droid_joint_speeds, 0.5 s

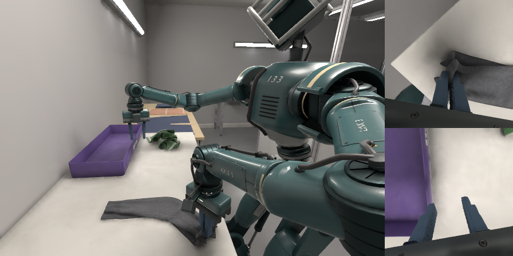R joints 69 29 -53 69 62 -107 107, 572 -238 982, -1 0 -100, -98 -22 1, 42. L joints 79 56 -103 126 71 -76 111, 336 204 875, -1 0 -100, 62 -79 0, 5. Torso joints 430. Base. Camera 422 587 1276, -11 -95 -30, -99 11 1

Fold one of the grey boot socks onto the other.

[0.00, 0.00, 0.00, 0.00, 0.00, 0.00, 0.00, 0.61, 0.24, -0.33, 0.19, -0.21, 0.37, -0.21, 0.30, 1.00, 0.001, 0.000, 0.000, 0.000]
